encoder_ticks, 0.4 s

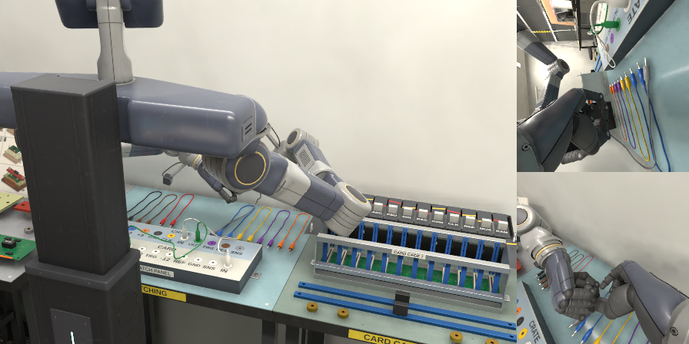R joints 41 59 -74 76 92 -60 12, 541 -54 129, -36 58 -73, 90 43 -10, 11, tips 14 28 124, 15 66 125, 6 43 75, -10 40 66, -22 39 59. L joints 27 63 -85 67 122 -57 -142, 535 -51 99, 49 -62 -61, 79 62 0, 0, tips 18 -38 107, 25 -50 107, 7 -45 63, -10 -43 56, -22 -42 51. Torso joints 559. Base. Camera -829 -551 787, 88 28 -39, 31 -95 1
2510,2719,1210,2911,3090,1365,2187,11,14,28,124,15,66,125,6,43,75,-10,40,66,-22,39,59,2353,2769,1078,2808,3441,1403,429,0,18,-38,107,25,-50,107,7,-45,63,-10,-43,56,-22,-42,51,559,0,0,2048

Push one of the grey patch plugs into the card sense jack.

2518,2689,1222,2921,3103,1385,2196,14,20,25,125,15,66,125,6,43,75,-10,40,66,-21,38,58,2371,2776,1082,2820,3440,1390,438,0,21,-46,102,21,-45,104,7,-45,63,-10,-43,56,-22,-42,52,559,0,0,2048
